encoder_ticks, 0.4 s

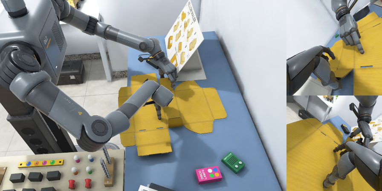R joints 43 38 -67 91 81 -46 -42, 503 -12 15, 0 1 -100, 3 100 1, 69, tips 17 -12 122, 29 103 124, 6 44 75, -13 40 67. L joints 18 40 -35 95 71 -38 -36, 573 124 43, 16 -24 -96, -54 79 -28, 38, tips 17 -9 114, 27 -83 116, 6 -44 75, -13 -40 67. Torso joints 759. Base. Camera 456 -791 932, -2 69 -72, 100 -5 -8
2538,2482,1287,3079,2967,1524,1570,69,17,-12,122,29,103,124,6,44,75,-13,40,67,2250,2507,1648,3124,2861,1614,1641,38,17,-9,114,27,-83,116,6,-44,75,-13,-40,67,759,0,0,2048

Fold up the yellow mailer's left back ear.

2534,2468,1277,3053,2962,1530,1563,54,19,7,126,27,88,127,6,44,75,-13,41,67,2275,2444,1611,3141,2689,1600,1806,37,18,-10,115,27,-83,116,6,-44,75,-13,-40,66,758,0,0,2048
